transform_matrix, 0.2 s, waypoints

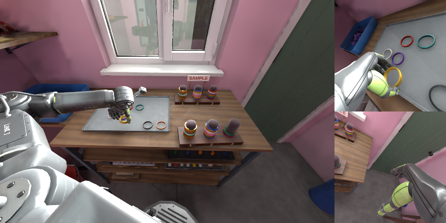R 450 -384 355, 0 0 -100, 100 0 0, 96, tips 15 -12 123, 21 106 124, 4 106 125, -13 107 122, -28 104 102. L 393 407 71, -1 0 -100, -31 -95 0, 53, tips 15 -12 125, 21 -80 126, 4 -81 125, -12 -74 122, -27 -77 109. Base. Head 23 43. Camera 97 33 511, 67 28 -68, 39 -92 0
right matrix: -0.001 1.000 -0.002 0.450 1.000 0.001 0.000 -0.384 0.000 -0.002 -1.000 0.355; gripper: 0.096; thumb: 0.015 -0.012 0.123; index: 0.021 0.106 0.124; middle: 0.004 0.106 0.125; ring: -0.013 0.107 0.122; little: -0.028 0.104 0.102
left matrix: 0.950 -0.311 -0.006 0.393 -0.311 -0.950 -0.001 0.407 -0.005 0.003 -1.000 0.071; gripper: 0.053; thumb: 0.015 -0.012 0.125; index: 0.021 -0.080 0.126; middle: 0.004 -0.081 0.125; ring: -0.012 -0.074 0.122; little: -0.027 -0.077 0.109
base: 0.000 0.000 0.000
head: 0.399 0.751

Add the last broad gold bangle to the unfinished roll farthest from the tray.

right matrix: -0.001 1.000 -0.002 0.450 1.000 0.001 0.002 -0.384 0.002 -0.002 -1.000 0.355
left matrix: 0.923 -0.384 -0.012 0.405 -0.384 -0.923 -0.003 0.360 -0.010 0.007 -1.000 0.096; gripper: 0.038; thumb: 0.016 -0.023 0.124; index: 0.021 -0.071 0.125; middle: 0.004 -0.075 0.124; little: -0.027 -0.075 0.109
